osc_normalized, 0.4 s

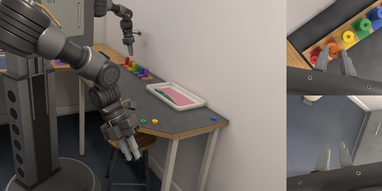R 608 -178 91, 52 5 -85, 84 10 53, 21. L -48 794 117, 26 6 -96, 25 -97 0, 25. Base. Camera 918 -718 563, -44 81 -40, 85 51 10

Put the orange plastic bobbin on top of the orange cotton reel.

[0.000, 0.000, 0.000, 0.000, 0.000, 0.000, 0.62, -0.013, 0.011, -0.001, 0.013, 0.006, 0.014, 0.73, 0.000, 0.000, 0.000]
